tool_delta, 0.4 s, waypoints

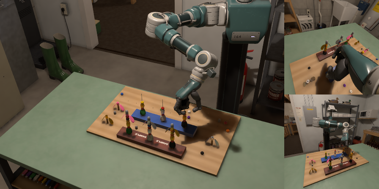R 131 905 1002, 13 92 -36, -98 6 -20, 16, tips 17 25 106, 17 69 108, 7 43 74, -10 40 66, -22 39 59. Base. Camera 1054, -4 62 78, 100 6 0

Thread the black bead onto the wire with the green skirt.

R540485628492487505501t500500500i500499500m500500500r500500500l500500499
